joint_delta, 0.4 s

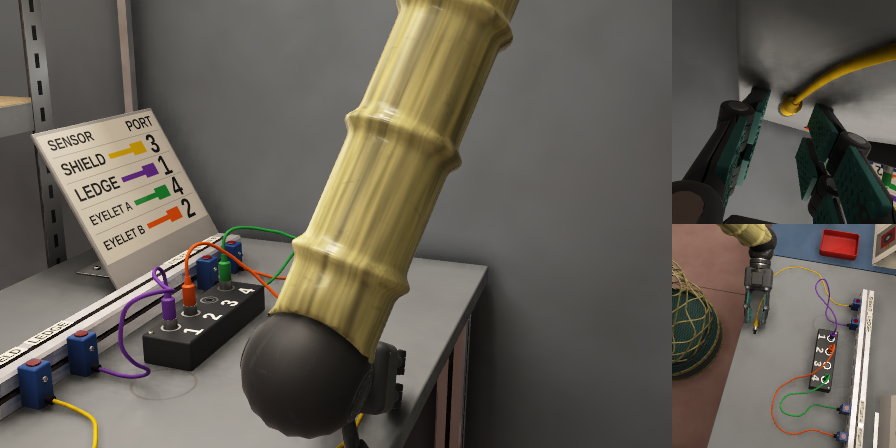R joints 132 -7 34 112 -75 -88 -17, 644 -102 31, 20 -86 -46, 97 23 -1, 34. Torso joints 530. Camera 364 501 375, 45 -85 -28, -89 -46 0

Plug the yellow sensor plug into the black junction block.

R499504502501498501500466
